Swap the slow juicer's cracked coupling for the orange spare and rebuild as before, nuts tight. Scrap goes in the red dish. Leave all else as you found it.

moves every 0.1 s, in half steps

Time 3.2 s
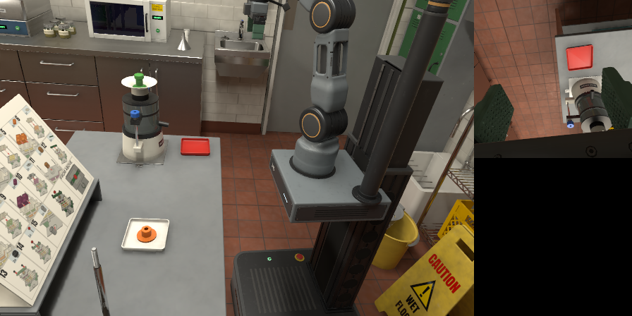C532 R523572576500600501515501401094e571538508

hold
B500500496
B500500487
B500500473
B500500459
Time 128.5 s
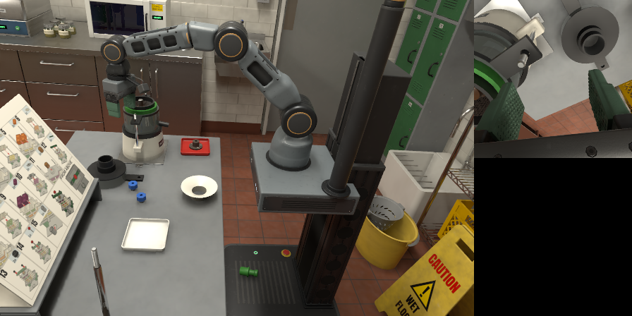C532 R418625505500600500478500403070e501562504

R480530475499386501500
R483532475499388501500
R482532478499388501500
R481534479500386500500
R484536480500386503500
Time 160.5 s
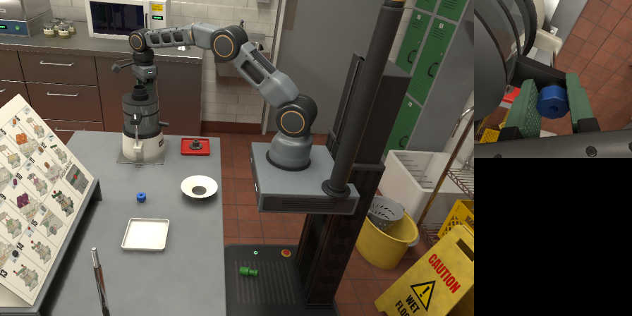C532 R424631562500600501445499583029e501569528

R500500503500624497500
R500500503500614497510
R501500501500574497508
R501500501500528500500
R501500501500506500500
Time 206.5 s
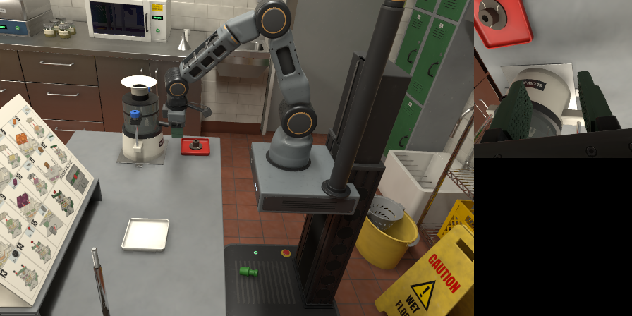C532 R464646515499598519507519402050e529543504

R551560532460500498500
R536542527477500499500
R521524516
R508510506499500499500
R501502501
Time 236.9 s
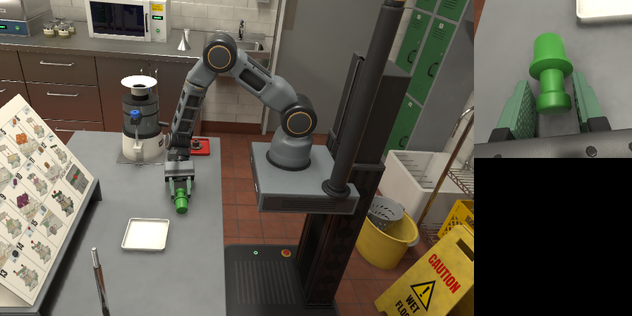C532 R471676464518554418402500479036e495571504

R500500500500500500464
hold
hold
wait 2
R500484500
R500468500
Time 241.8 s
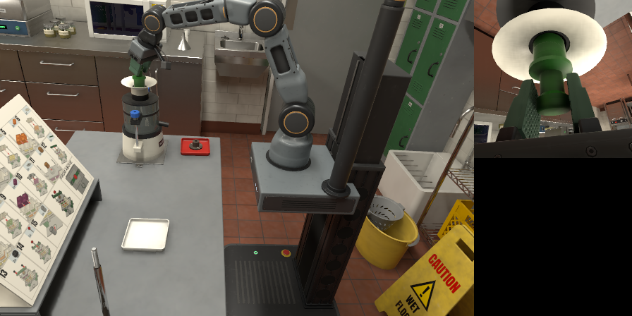C532 R425602536461590520455500411030e526544510

R500524500
R500522500
R500522500
R500522500
R500518500
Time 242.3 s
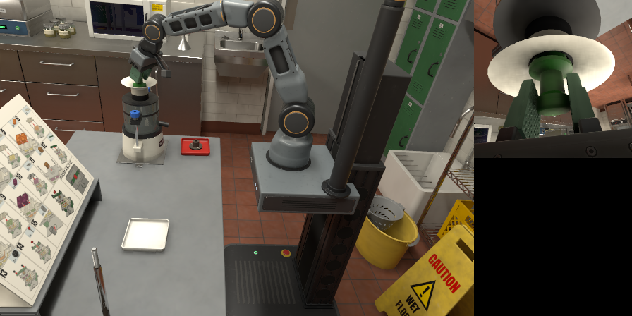C532 R425608536461590520455500411030e525545510

R501510501
hold
hold
hold
R500502500500502500512
R500502500500502500516
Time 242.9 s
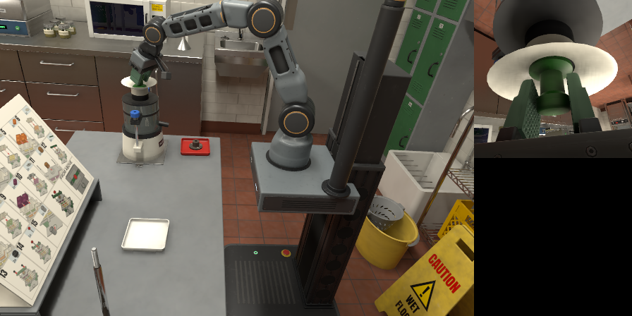C532 R425609537461590520454500411030e525545510

R500500500
hold
hold
R500500500
hold
R500498500
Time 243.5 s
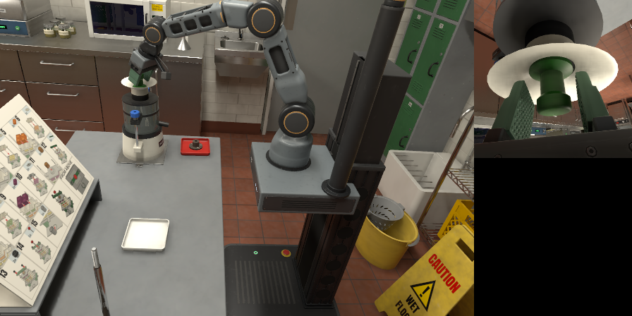C532 R425609537461590520454500411046e525545510

R500484500
R501466499
R509446498
R519436494499498496540
R540446490495492486540
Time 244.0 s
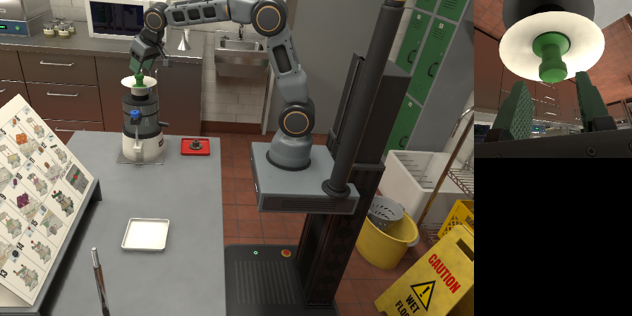C532 R428597536463591519455500411046e528543510

R559460487490488474540
R574466483487486468540
R583468481486486467535
R590468480487484466500
R586470481489484467500
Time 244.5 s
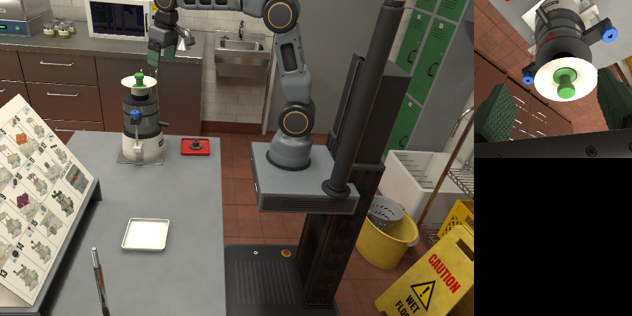C532 R448588531488599505467501405090e536540509

R569474486488488473500
R548482491492492480500
R523492495
R509498498
R501500499499500499500
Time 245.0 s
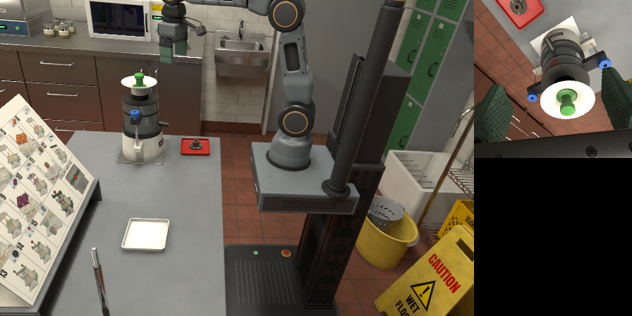C532 R457585529499600501472500404094e539539508

hold
hold
hold
hold
hold
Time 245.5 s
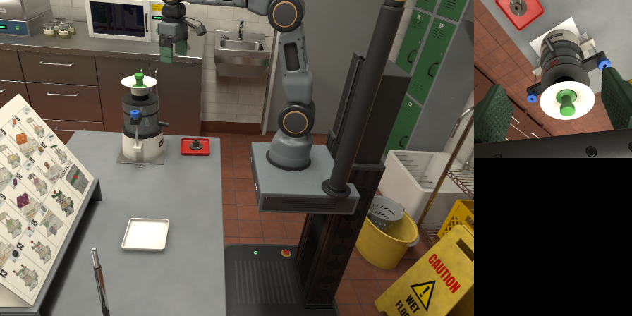C532 R457585529500600500472500404094e539539508

hold
hold
hold
hold
hold
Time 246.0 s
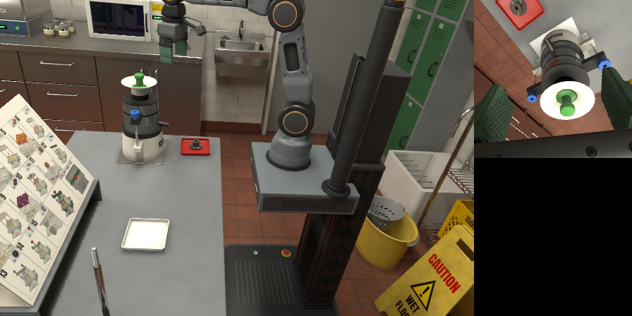C532 R457585529500600500472500404094e539539508

done
